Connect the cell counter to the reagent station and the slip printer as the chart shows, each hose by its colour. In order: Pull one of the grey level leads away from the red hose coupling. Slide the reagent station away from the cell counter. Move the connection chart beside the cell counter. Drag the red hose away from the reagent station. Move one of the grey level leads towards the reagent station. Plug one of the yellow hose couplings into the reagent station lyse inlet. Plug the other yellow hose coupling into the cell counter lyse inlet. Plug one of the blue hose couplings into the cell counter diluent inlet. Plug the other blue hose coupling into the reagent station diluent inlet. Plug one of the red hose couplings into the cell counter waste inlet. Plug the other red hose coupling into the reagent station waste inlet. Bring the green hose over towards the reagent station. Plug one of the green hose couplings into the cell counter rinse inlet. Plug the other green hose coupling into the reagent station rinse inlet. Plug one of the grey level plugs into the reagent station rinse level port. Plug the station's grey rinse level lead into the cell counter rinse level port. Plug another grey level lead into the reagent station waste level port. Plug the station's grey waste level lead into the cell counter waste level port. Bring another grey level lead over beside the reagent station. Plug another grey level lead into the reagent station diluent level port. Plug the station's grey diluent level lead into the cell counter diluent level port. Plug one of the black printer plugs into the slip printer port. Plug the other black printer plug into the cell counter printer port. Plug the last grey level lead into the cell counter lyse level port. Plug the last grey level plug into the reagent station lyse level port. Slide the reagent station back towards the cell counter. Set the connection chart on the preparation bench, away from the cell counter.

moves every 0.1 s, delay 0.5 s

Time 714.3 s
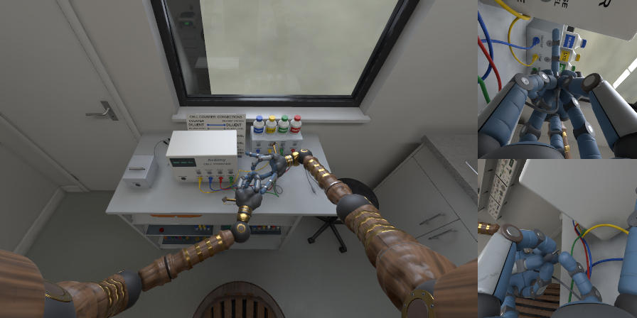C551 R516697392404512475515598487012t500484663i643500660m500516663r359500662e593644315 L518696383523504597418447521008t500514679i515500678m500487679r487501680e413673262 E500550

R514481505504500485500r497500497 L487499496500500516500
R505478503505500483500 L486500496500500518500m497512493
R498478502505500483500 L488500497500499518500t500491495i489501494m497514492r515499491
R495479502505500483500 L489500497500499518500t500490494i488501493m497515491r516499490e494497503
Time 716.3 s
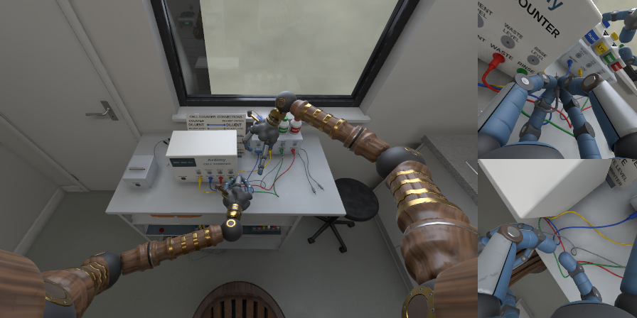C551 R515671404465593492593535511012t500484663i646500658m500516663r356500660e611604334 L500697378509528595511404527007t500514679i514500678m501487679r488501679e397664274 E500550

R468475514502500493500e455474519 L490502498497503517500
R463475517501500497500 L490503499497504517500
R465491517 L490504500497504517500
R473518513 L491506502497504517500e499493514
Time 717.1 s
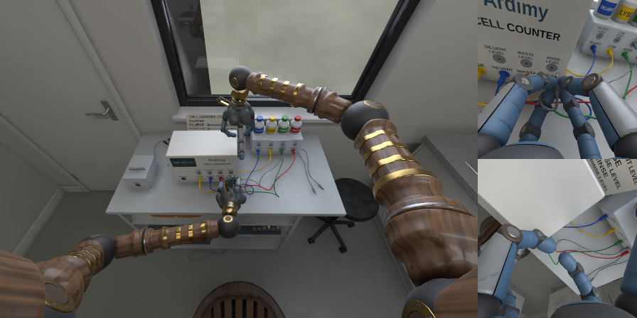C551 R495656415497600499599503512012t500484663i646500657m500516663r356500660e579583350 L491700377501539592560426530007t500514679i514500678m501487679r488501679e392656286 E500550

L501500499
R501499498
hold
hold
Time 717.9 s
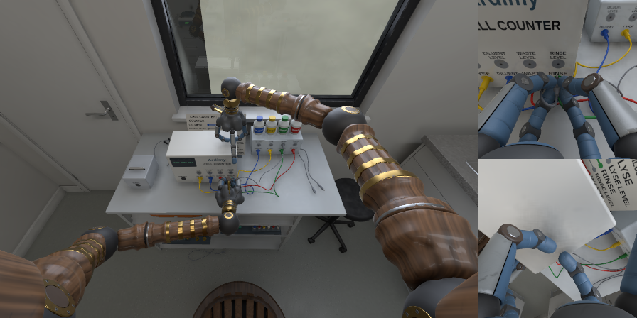C551 R490669417496600500599504513012t500484663i646500657m500516663r356500660e573588350 L489706381498541591570436531007t500514679i515500679m501487679r488501679e393655289 E500550

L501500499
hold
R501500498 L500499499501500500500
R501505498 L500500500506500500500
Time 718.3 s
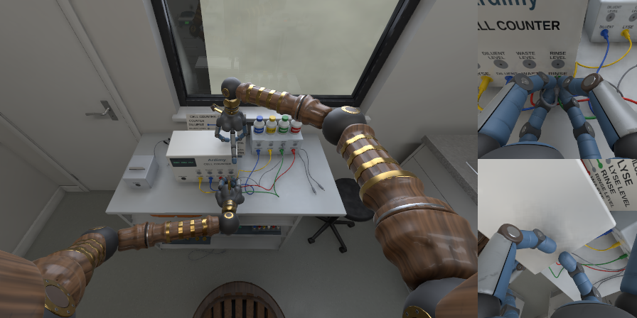C551 R490669417496600500599504513012t500484663i646500657m500516663r356500660e573588350 L490706381498541591570436531007t500514679i515500679m501487679r488501679e393655289 E500550

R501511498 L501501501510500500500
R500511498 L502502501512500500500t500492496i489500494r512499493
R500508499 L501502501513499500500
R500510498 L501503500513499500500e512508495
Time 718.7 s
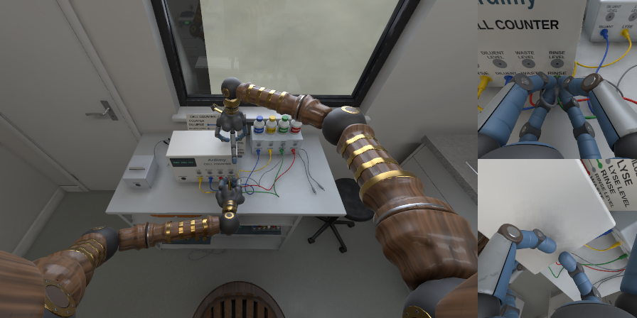C551 R490669417496600500599504513012t500484663i646500657m500516663r356500660e573588350 L490706381498541591570435531007t500514679i515500679m501487679r488501679e393655289 E500550

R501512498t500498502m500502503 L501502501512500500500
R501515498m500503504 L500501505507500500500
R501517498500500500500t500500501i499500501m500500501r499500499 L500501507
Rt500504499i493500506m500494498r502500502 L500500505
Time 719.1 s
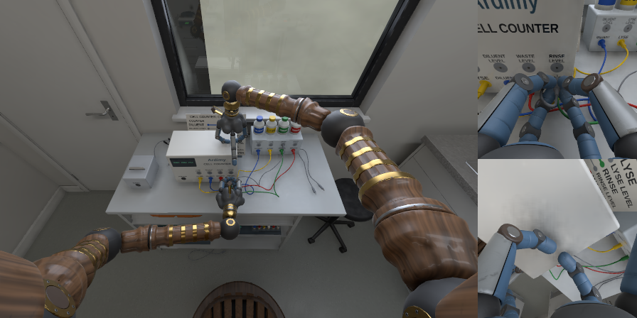C551 R490672417496600500599504513010t500485662i646500657m500515661r356500660e572590350 L490707382497525597570431520007t500514679i515499679m501487679r488500679e396657289 E500550

Rt500508496m500488493r505500504 L501500502500500501500
Rt500511494i492500506m500483488r507500506
R502512498t500507498i492500506m500489493r509500507
R502511498t500504500i492500506m500493496r508500506 L500499500
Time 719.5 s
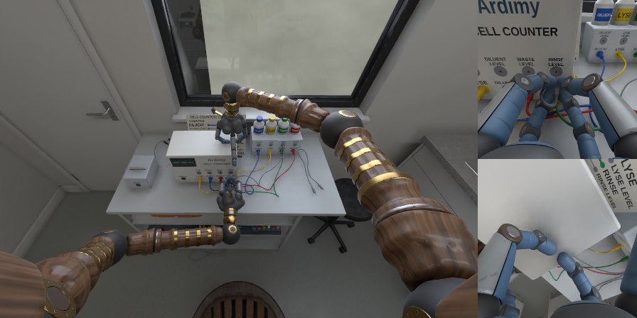C551 R490673418496600501599504513006t500486659i646500658m500512658r356500660e572591351 L490707385497514599570429512007t500514679i515499679m501487679r488500679e399659289 E500550

Rt500503501i492500505m500494498r507500505 L499499501
Rt500502502i492500505m500496499 L498499501
Rt500501503i492500505m500497500r504500503 L499499501
Ri492500505
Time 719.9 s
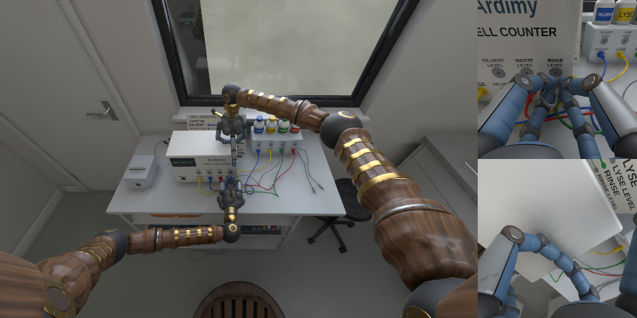C551 R490674418496600501599504513000t500492654i637500665m500506653r363500665e572592350 L490707385497514599570430512007t500514679i515499679m501487679r488500679e400659289 E500550

Rt500500503i491500505m500498501 L501499500
Rr501500500
Ri495500502m500499502
Ri496500502m500499501r499500499 L500499500
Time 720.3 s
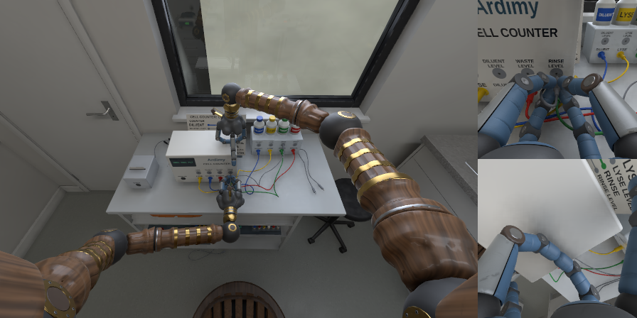C551 R490674418496600501599504513000t500492654i628500671m500506653r370500670e572592350 L490707385497514599570430512007t500514679i515499679m501487679r488500679e399658289 E500550

Rr504500502 L500499501
Ri498500501r506500503 L500500501
Rt500501503m500498501
Ri499500500r505500502
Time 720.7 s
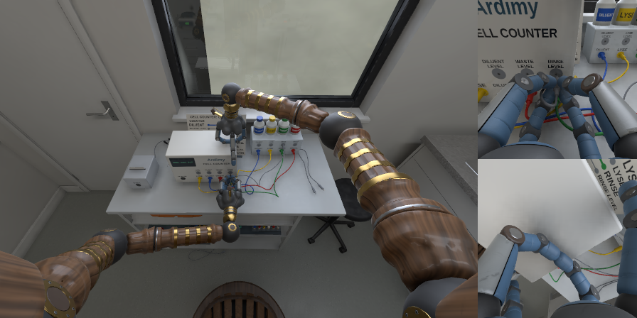C551 R490674418496600501599504513000t500491654i619500676m500506653r373500672e572592350 L490707386497514599570430512007t500514679i515499679m501487679r488500679e399658289 E500550

Rr505500502
Rr505500502
Rm500499501r504500502 L500499499
hold
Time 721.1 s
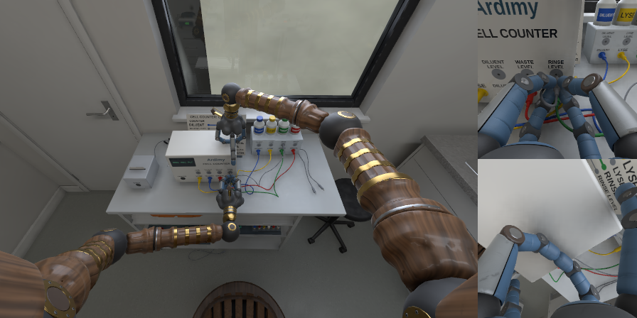C551 R490674418496600501599504513000t500491654i616500677m500506653r378500674e572592350 L489707386497514599570430512007t500514679i515499679m501487679r488500679e399658289 E500550

Rt500500503r502500501 L500499500
Rm500500502
hold
Rt500501503m500499501
hold
R504507498t500502503m500498501 L500500500
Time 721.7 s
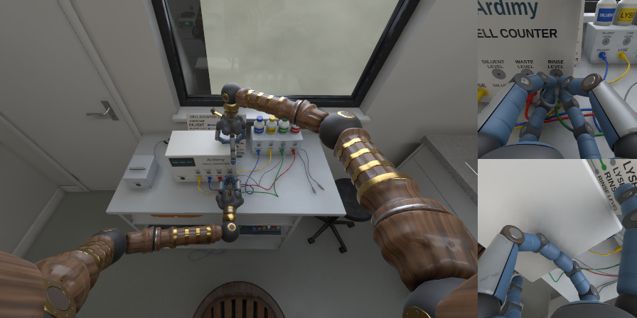C551 R489674418496600501599504513000t500491654i615500677m500506653r383500677e572592350 L489707386497514599570430512007t500514679i515499679m501487679r488500679e399658289 E500550

R502503498 L499500500
R502503498 L499500499
Rt500500503m500500501
Rt500498503m500502502
Rt500497504m500504504
R502503498t500496505i502500499m500505505r499500499
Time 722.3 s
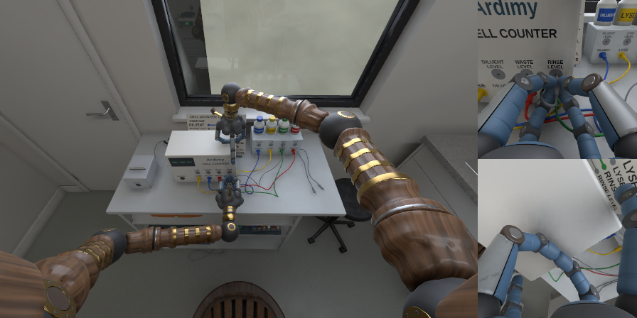C551 R489673418496600501599504513000t500491656i615500677m500506655r384500677e572592350 L489707386497514599570430512007t500514679i515499679m501487679r488500679e398658289 E500550

R500495498t500496505i506500497m500506505r494500497 L499500500
R498488497t500496505i510500495m500506505r490500495e497492502
R497489498i512500494r488500494 L499499499
R499493498t500497502i521500487m500505503r481500488
Ri516500489r484500489
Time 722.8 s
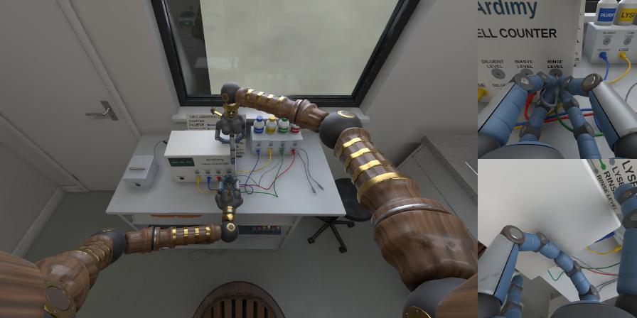C551 R489673418496600501599504513000t500490657i616500677m500507656r385500677e572591350 L488707385497514599570430512007t500514679i515499679m501487679r488500679e398658289 E500550

Ri516500488r484500489
R501500499t500499500i509500492r490500492
Ri506500495r493500495
hold
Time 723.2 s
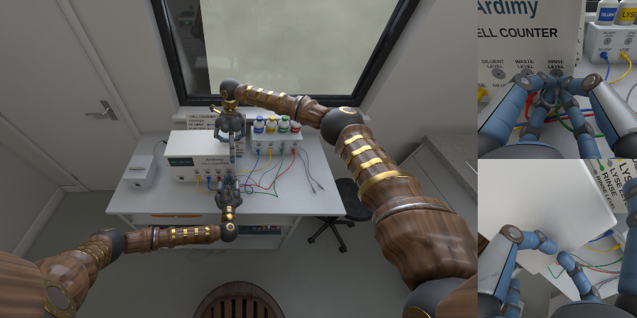C551 R488669417496600501599504513008t500486662i629500670m500513661r371500670e572588350 L488707385497514599570430512007t500514679i515499679m501487679r488500679e397657288 E500550

hold
L500499500
L499499501
L500500502
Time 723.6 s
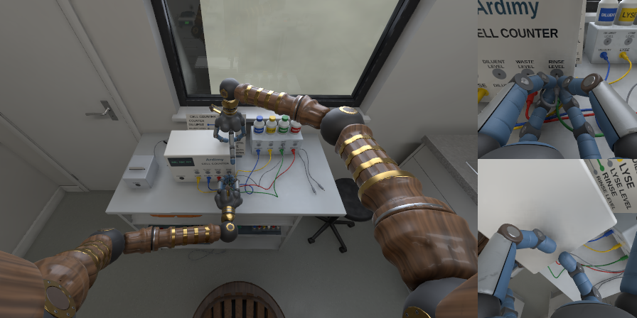C551 R489669417496600500599504513013t500484663i645500658m500516663r356500659e572589350 L488707385497514599570430512007t500514679i515499679m501487679r488500679e397657288 E500550

L500500503
L500499503
L500499502
hold
Lt500491495i488501493m499513492r514500492
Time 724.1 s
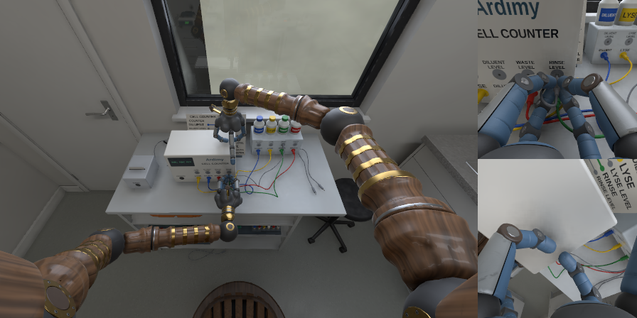C551 R489669417496600500599504513013t500484663i646500657m500516663r354500657e572589350 L487707386497514599570430512007t500514679i515499679m501487679r488500679e397657289 E500550

Lt500490494i486501492m499515491r515500491
R500500499 Li485501492r516500491
R499505500 L500499502
R498510500 L500499503
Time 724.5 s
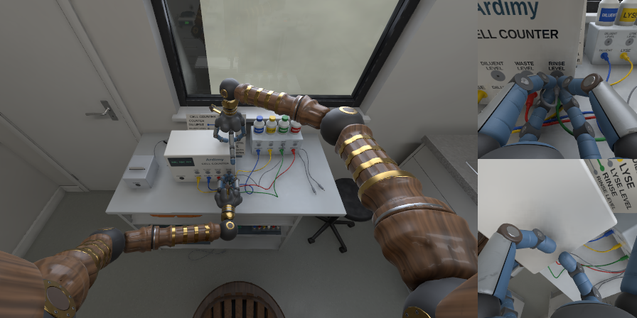C551 R489669417496600501599504513013t500484663i646500657m500516663r354500657e572589350 L487707387497514599570430512007t500514679i515499678m501487679r488500679e397657289 E500550

R499507500 L500499504
R500503500 L500500505
L499500505
hold
hold
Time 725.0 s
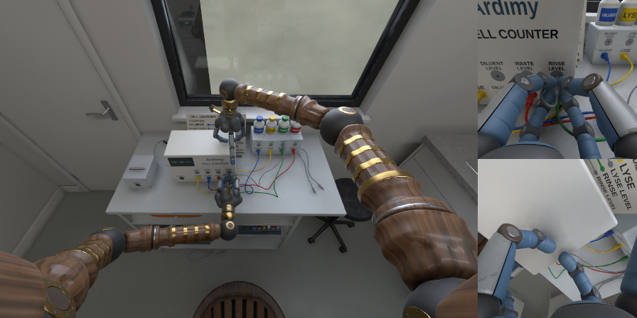C551 R488671417496600500599504513013t500484663i646500657m500516663r354500657e570590350 L487707387497514599570430512006t500513679i514499678m500488678r489500679e398657289 E500550

Rt500499501m501502503
R500503499 Lt500487493i482501489m500519489r519500488
R500507499m501503503 L500499503t500480487i472501481m500528480r529500479
R500511499t500499502m501503504 Lt500477485i468501477m500533476r534500475
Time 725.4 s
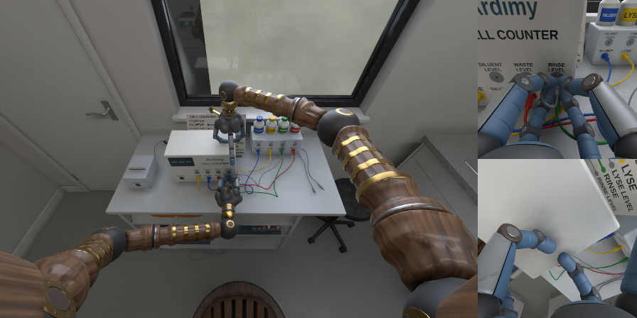C551 R488672418496600501599503513011t500484662i646500657m499515661r354500657e570590350 L487707389497514599570430512006t500513679i514499678m500488678r489500679e398657290 E500550

R500515498 Li468501477
R501517499m502505506 L500500503t500477485m500533476
R501518499t500497504 L500500506
R502517499m501508508 L499500509
Rt500495506m501509509 L498500511
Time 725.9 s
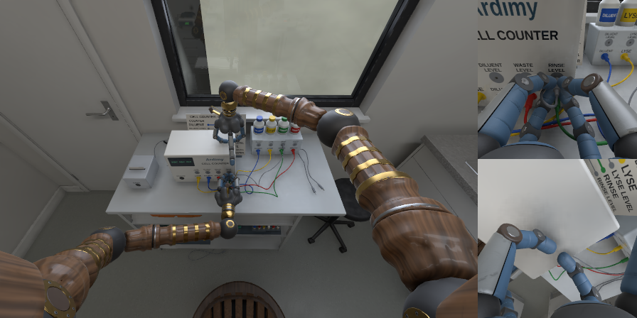C551 R488672418496600501599503513010t500485661i646500657m500514660r354500657e569590351 L487707389497514599570430512005t500513678i514499678m500488678r489501678e398657291 E500550

Rt500495507m500510510 L498500512
Rt500494508m500512511 L498500512
Rm500513512
Rt500493509m500514513
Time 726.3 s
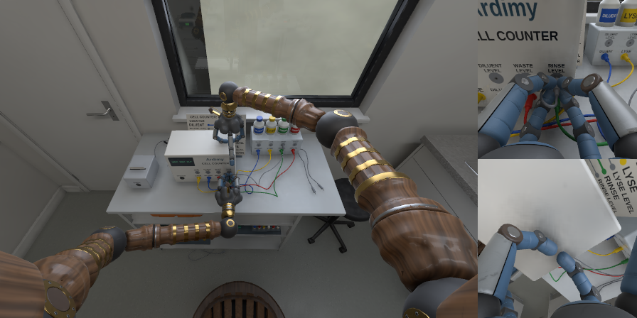C550 R487673419496600501599504513005t500486659i646500657m501512658r354500657e569591352 L488707391497514599570430512005t500513678i514499678m500488678r489501678e398657292 E500550

Rt500492509m500515513
Rt500491509m500516513 L499500505
Rt500490510m500517514 L499500501
Rm500518514 L500500498
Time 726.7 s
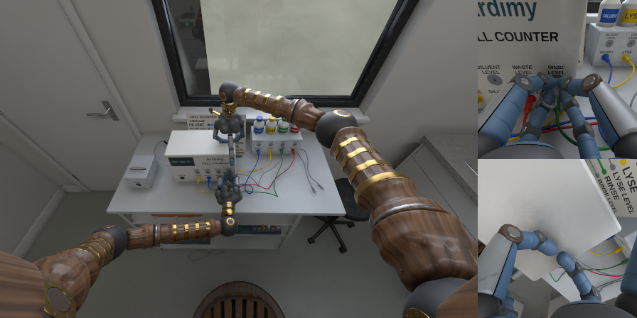C550 R487672420496600501599504513005t500487660i646500657m501512659r354500657e569591352 L487707392497514599570430512005t500512678i514499678m500488678r489500678e399657293 E500550

Rt500489511m500519515 L500500496
Rt500488511m500521515 Lt500482489i475501484m500526483r527499482
Rm500522515 L501500496t500482488i474501483m500527482r527499481
Rt500487511m500523515 Lt500479486i471501480m500530479r531499478
Rt500486512m500524516 Lt500477484i468501476m500533475r534499474
Rm500525516 Lr533499475
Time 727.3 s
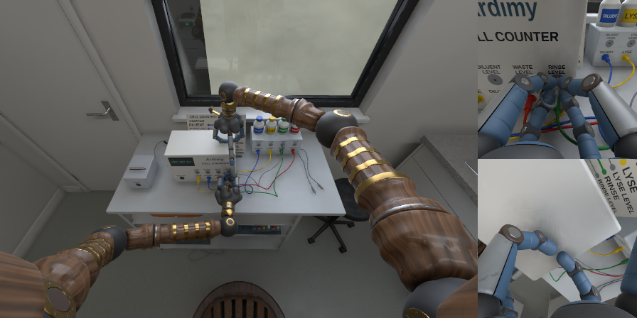C550 R487672419496600501599504513005t500487660i646500657m500512659r354500657e569591351 L487707391497514599570430512005t500513678i514499678m500488678r489501678e398657292 E500550

Rt500485512m501526517
R500500500500500500500m501527517 L500500500
Rt500484512m501529517
hold
Rt500494503m501519509
Rt500496502m501517508
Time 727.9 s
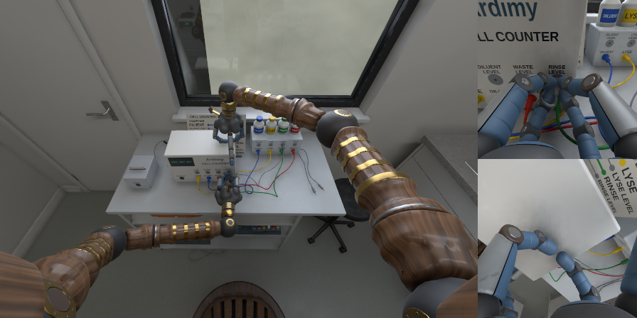C551 R487672419496600501599504513005t500486661i646500657m500512660r354500657e569591351 L487707391497514599571430512005t500513678i514499678m500488678r489501678e398657292 E500550

Rt500499501m501514508
Rt500501500m501512507 L500500498t500480487i472501480m500529479r530499479
Rt500502499m501510506 L500500497t500478485i469501478m500531477r532499476
Rt500504498m501509506 Lt500477485i468501477m500533476r533499475
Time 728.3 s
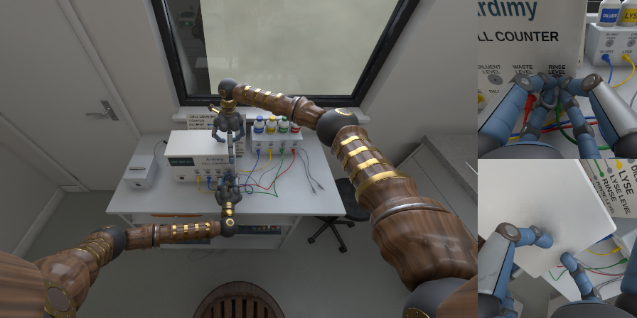C551 R487670419496600501599504513026t500476669i646500657m500522668r354500657e569590351 L487707390497514599571430512005t500513678i514499678m500488678r489501678e398657291 E500550

Rt500504497m501508505
Rt500504497m502507505
Rt500504497m502506505
Rt500503497m502505505
Rm502504505
Rt500500499m501504504
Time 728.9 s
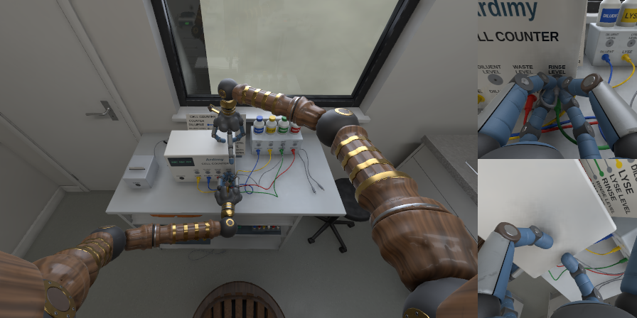C551 R487670419496600501599504513025t500478667i646500657m500523667r354500657e569590350 L487707390497514599571430512005t500513678i514499678m500488678r489501678e398657291 E500550

R500498497t500496500m501508504 Lt500482488i474501481m500527480r527499480
R500485497m501508503 Lt500500495i494501492m500505492r505499492
R502470497500497501500e504485503 Lt500519500i517501500m500481500r480499500
R506458496500491500500m500497496e507478503 Lt500524501i523500501m500474501r473499501
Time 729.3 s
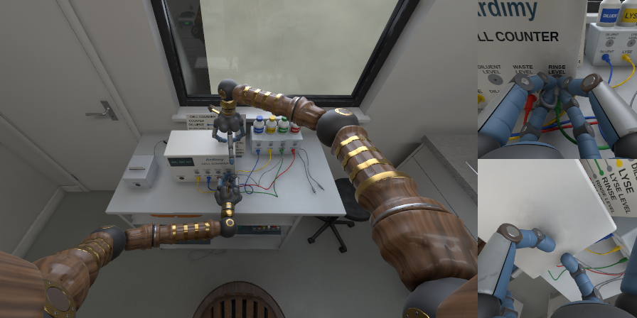C551 R487671418496600501599503513018t500484663i646500657m500521665r354500657e569590350 L487707390497514599571430512005t500513678i514499678m500488678r489501678e398656291 E500550

R512459491501486500500t500499500m499494495e514480502 Lt500524503i526500504m500471504r470499503
R519469486500483500500m499494496 Lt500511501i515500502m500484502r484500502
R525482485500482500500m499496498 Li505500501m500495501r495500501
R528492484500482500500m500498499 L502499499t500499500
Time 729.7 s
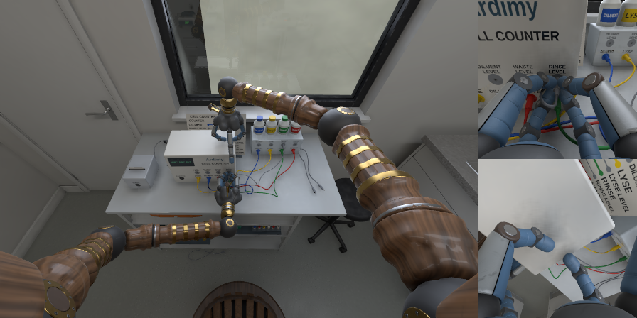C551 R487664417496600501599504515028t500480663i646500657m501528668r354500657e571587350 L487707389497514599571430512011t500517676i516500675m500487675r487501676e398656290 E500550

R528500483500481499500 L501497492
R526505483499481499500e523502494 L501495480i499500500
R524506484499482499500e522502493 L500492466
R523506485500482499500e521502493 L500489455
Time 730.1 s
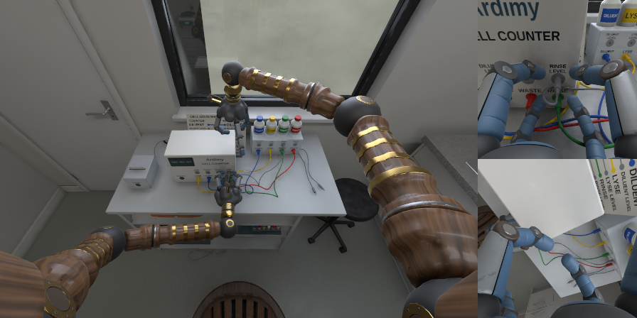C551 R494651413496600502592503538023t500479663i646500657m500522664r354500657e582580350 L487707389497514599570430512058t500539679i539500679m500461679r461500679e398657290 E500550

R522508485500481499500 L501480453
R521508485500481500500 L501469459
R521508486500482500500 L500462468496500500500
R521508487500482499500 L499459475490500500500e485493496
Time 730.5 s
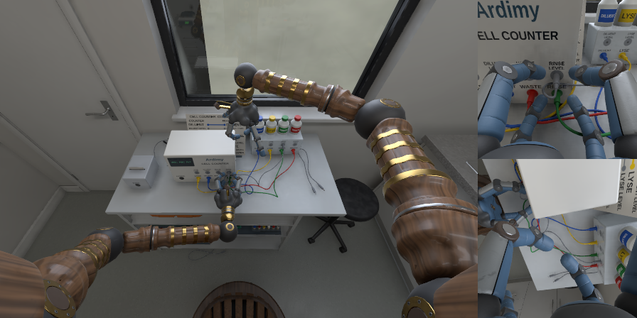C551 R506652406496600501578502563023t500479663i646500657m500521663r354500657e595581346 L487705381497514599570430512056t500538679i538500679m500462679r462500679e395657288 E500550

R520508488500482499500 L498460482485500500500e488495495
R519508487500482499500 L497463486483500500500e492496497
R519508487500482499500 L498464488483500500500e496498498
R520509487500482500500 L497464489483500500500e502501498
